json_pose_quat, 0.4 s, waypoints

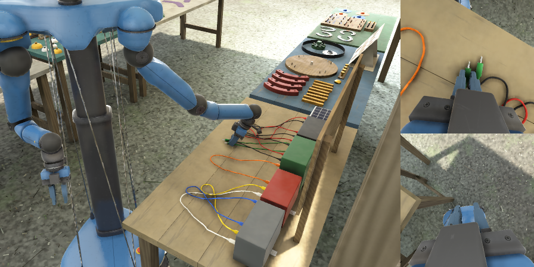R 310 -138 116, 40 0 -91, -1 -100 0, 30. L -25 678 17, -18 -36 -91, -89 46 0, 13. Base. Camera 1329 99 1079, -79 23 -57, 26 96 4
{"right": {"position": [0.310, -0.138, 0.116], "rotation": [0.001, 0.978, -0.004, 0.207], "gripper": 0.030}, "left": {"position": [-0.025, 0.678, 0.017], "rotation": [0.177, 0.510, -0.834, 0.110], "gripper": 0.013}, "base": [0.000, 0.000, 0.000]}

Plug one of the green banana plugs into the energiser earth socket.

{"right": {"position": [0.310, -0.138, 0.117]}, "left": {"position": [-0.007, 0.684, 0.080], "rotation": [0.192, 0.352, -0.913, 0.075], "gripper": 0.000}}
